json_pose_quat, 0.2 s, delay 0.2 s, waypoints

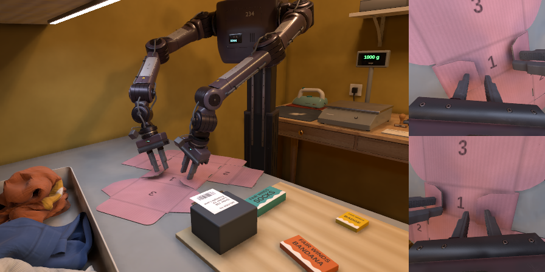R 596 -131 35, 6 37 -93, 24 -91 -34, 30. L 589 -18 32, 3 -37 -93, -33 -88 34, 30. Base. Camera 1333 520 442, -81 -50 -29, -52 86 -4
{"right": {"position": [0.596, -0.131, 0.035], "rotation": [0.182, -0.975, -0.112, -0.054], "gripper": 0.030}, "left": {"position": [0.589, -0.018, 0.032], "rotation": [0.185, 0.968, -0.161, 0.045], "gripper": 0.030}, "base": [0.000, 0.000, 0.000]}

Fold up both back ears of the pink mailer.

{"right": {"position": [0.596, -0.129, 0.027], "rotation": [0.183, -0.975, -0.112, -0.054]}, "left": {"position": [0.589, -0.021, 0.025], "rotation": [0.185, 0.968, -0.161, 0.047]}}
